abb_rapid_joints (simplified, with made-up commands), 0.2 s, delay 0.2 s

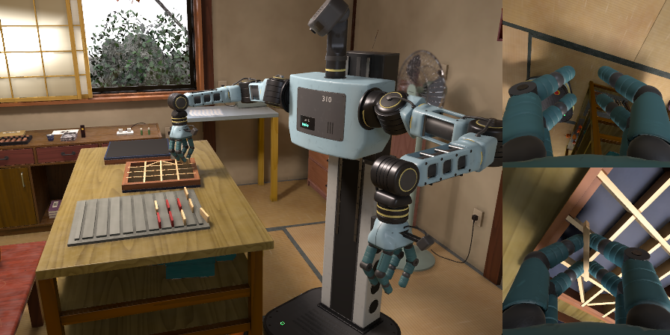R joints 105 115 -109 104 86 -87 -23, 277 -564 73, 0 6 -100, 98 22 2, 0, tips 18 -7 130, 19 8 131, -19 8 130, -19 -8 130. L joints 52 84 -56 97 -97 87 4, 424 482 89, 0 5 -100, 99 -14 0, 24, tips 19 20 131, 19 -20 131, -19 -20 130, -19 21 131. Torso joints 619. Base. Camera 1133 915 587, -60 -74 -31, -77 63 0
T_ROB_R: MoveAbsJ [105.2,115.5,-108.6,103.8,86.1,-87.3,-23.5], v10, fine, tool0;
T_ROB_R: g_MoveTo 0.0;
T_ROB_R: Set_thumb [18.3,-7.3,130.1];
T_ROB_R: Set_index [18.6,8.0,130.9];
T_ROB_R: Set_middle [-18.6,7.7,130.2];
T_ROB_R: Set_ring [-18.6,-7.8,130.1];
T_ROB_L: MoveAbsJ [52.2,84.4,-56.0,97.2,-96.8,87.1,3.7], v10, fine, tool0;
T_ROB_L: g_MoveTo 24.2;
T_ROB_L: Set_thumb [18.7,20.3,130.9];
T_ROB_L: Set_index [18.6,-20.1,131.1];
T_ROB_L: Set_middle [-18.6,-19.8,130.5];
T_ROB_L: Set_ring [-18.6,20.5,130.6];
Set_torso [618.7];
Set_base [0.0,0.0,0.0];

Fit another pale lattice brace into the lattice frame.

T_ROB_R: MoveAbsJ [104.1,116.7,-109.3,101.7,86.1,-86.2,-31.7], v50, fine, tool0;
T_ROB_R: Set_thumb [18.3,21.5,110.2];
T_ROB_R: Set_index [18.6,-33.9,93.4];
T_ROB_R: Set_middle [-18.6,-32.9,94.8];
T_ROB_R: Set_ring [-18.6,31.9,96.0];
T_ROB_L: MoveAbsJ [52.2,84.3,-56.0,97.2,-96.8,87.1,3.7], v10, fine, tool0;
T_ROB_L: g_MoveTo 24.5;
T_ROB_L: Set_thumb [18.7,20.5,130.5];
T_ROB_L: Set_index [18.6,-21.1,131.1];
T_ROB_L: Set_middle [-18.6,-19.9,130.5];
T_ROB_L: Set_ring [-18.6,20.6,130.6];
